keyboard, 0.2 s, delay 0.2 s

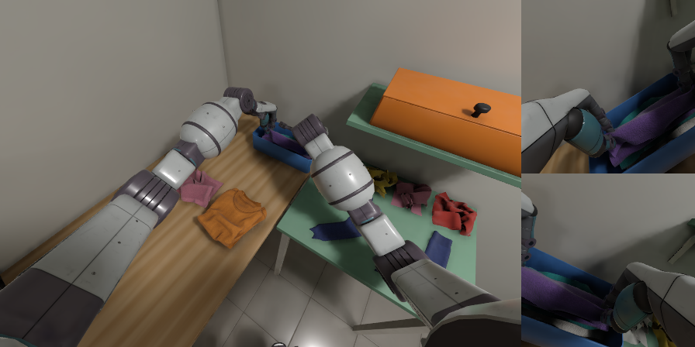R 212 604 618, 3 99 15, 65 -13 75, 0, tips 21 44 153, 30 63 155, 7 61 153. L 39 596 743, 13 99 7, -60 13 -79, 0, tips 22 -45 154, 29 -66 155, 5 -60 154. Base. Head -7 51. Camera 694, 0 78 63, 100 0 0

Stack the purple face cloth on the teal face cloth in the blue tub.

-
